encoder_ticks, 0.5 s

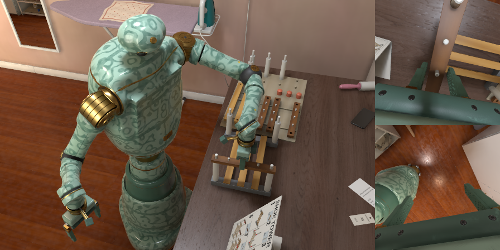R joints -24 11 56 133 141 165 74, 139 -479 120, 0 0 -100, 0 -100 0, 110. L joints 78 23 -84 92 108 -109 -55, 477 77 174, 0 0 -100, -36 93 0, 42. Torso joints 352. Base. Camera 888 -794 1305, -45 56 -70, 80 60 -3
1773,2178,2682,3562,3651,3921,2889,110,2937,2304,1097,3093,3281,805,1417,42,352,0,0,2048

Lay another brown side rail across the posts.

1773,2178,2682,3562,3651,3921,2889,110,2977,2498,1088,3266,3331,809,1581,42,352,0,0,2048
